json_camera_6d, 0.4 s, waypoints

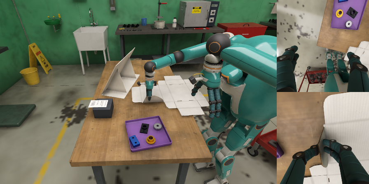R 77 42 1129, 3 85 53, 0 -53 85, 0, tips 0 -8 145, 12 6 146, -12 8 146. L 261 44 647, 2 84 54, -23 -52 82, 126, tips 0 75 145, 12 -74 147, -12 -74 147. Base. Camera 1495, -2 -84 -54
{"right": {"position": [0.077, 0.042, 1.129], "rotation": [-1.000, 0.022, 0.014, 0.000, -0.530, 0.848], "gripper": 0.000, "thumb": [0.000, -0.008, 0.145], "index": [0.012, 0.006, 0.146], "middle": [-0.012, 0.008, 0.146]}, "left": {"position": [0.261, 0.044, 0.647], "rotation": [-0.972, 0.140, -0.189, -0.234, -0.522, 0.820], "gripper": 0.126, "thumb": [0.000, 0.075, 0.145], "index": [0.012, -0.074, 0.147], "middle": [-0.012, -0.074, 0.147]}, "base": [0.000, 0.000, 0.000]}

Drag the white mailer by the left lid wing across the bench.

{"right": {"position": [0.061, 0.044, 1.127], "rotation": [-0.999, -0.007, 0.042, 0.039, -0.528, 0.849], "gripper": 0.000, "thumb": [0.000, 0.015, 0.130], "index": [0.012, -0.006, 0.141], "middle": [-0.012, -0.008, 0.140]}, "left": {"position": [0.261, 0.044, 0.647], "rotation": [-0.972, 0.140, -0.189, -0.235, -0.522, 0.820], "gripper": 0.126, "thumb": [0.000, 0.075, 0.145], "index": [0.012, -0.074, 0.147], "middle": [-0.012, -0.074, 0.147]}, "base": [0.000, 0.000, 0.000]}
